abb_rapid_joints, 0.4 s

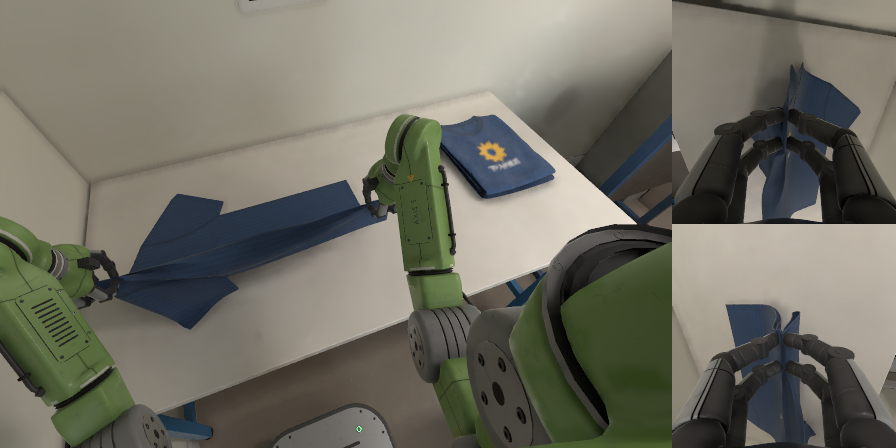R joints 13 -25 81 64 139 128 -58, 522 -282 202, 31 1 -95, -95 0 -31, 2, tips 18 -11 146, 18 7 143, -18 8 144, -18 -10 145. L joints 17 -12 59 80 131 142 -70, 520 310 202, 31 0 -95, 95 0 31, 1, tips 18 10 145, 18 -7 144, -18 -7 144, -18 8 145. Torso joints 753. Base. Head -20 54. Camera 102 -25 789, 55 -20 -81, -34 -94 0
T_ROB_R: MoveAbsJ [13.3,-24.7,80.6,63.8,138.8,128.0,-57.6], vmax, fine, tool0;
T_ROB_R: g_MoveTo 2.0;
T_ROB_R: Set_thumb [18.1,-11.0,145.5];
T_ROB_R: Set_index [18.4,6.9,143.2];
T_ROB_R: Set_middle [-18.4,8.3,143.6];
T_ROB_R: Set_ring [-18.4,-9.6,145.0];
T_ROB_L: MoveAbsJ [17.4,-12.2,59.2,80.1,130.5,141.6,-69.6], vmax, fine, tool0;
T_ROB_L: g_MoveTo 0.7;
T_ROB_L: Set_thumb [18.4,9.7,144.7];
T_ROB_L: Set_index [18.4,-7.0,143.7];
T_ROB_L: Set_middle [-18.4,-7.2,143.7];
T_ROB_L: Set_ring [-18.4,8.5,144.6];
Set_torso [752.5];
Set_base [0.0,0.0,0.0];
Set_head [-20.1,54.4];

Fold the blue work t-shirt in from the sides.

T_ROB_R: MoveAbsJ [13.4,-25.0,81.0,64.2,138.7,128.1,-57.7], vmax, fine, tool0;
T_ROB_R: g_MoveTo 0.0;
T_ROB_R: Set_thumb [18.2,11.2,132.9];
T_ROB_R: Set_index [18.4,-20.9,125.8];
T_ROB_R: Set_middle [-18.4,-20.3,126.1];
T_ROB_R: Set_ring [-18.4,20.9,126.1];
T_ROB_L: MoveAbsJ [17.3,-12.8,59.5,81.0,130.4,141.5,-69.6], vmax, fine, tool0;
T_ROB_L: g_MoveTo 0.0;
T_ROB_L: Set_thumb [18.4,-11.0,133.4];
T_ROB_L: Set_index [18.4,22.0,125.8];
T_ROB_L: Set_middle [-18.4,21.4,125.8];
T_ROB_L: Set_ring [-18.4,-22.8,125.2];
Set_base [0.1,0.0,0.0];
